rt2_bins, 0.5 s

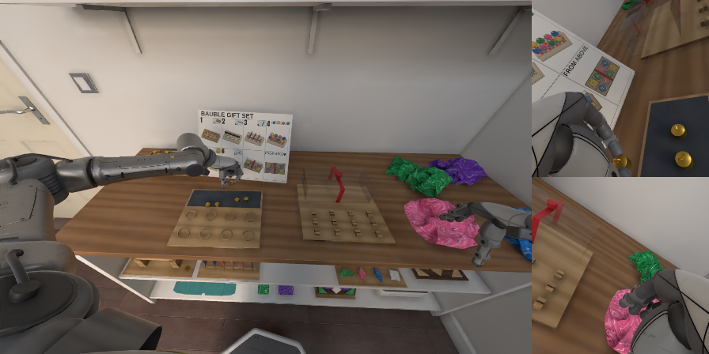R 477 -401 959, 0 0 -100, 100 0 0, 104, tips 9 -10 133, 25 112 135, 6 113 135, -11 113 131. L 616 285 857, 0 0 -100, -75 66 0, 4, tips 17 -36 122, 19 -65 123, 7 -47 74, -11 -44 66. Base. Head 14 42. Camera 135 19 1372, 72 18 -67, 24 -97 0

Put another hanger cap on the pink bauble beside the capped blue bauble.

0 128 128 128 128 128 128 0 128 128 128 128 128 128 128 128 128 128 128 128 142 219 139 129 128 152 255 128 128 128 128 128 128 128 128 125 128 127 124 128 128 128 128 128
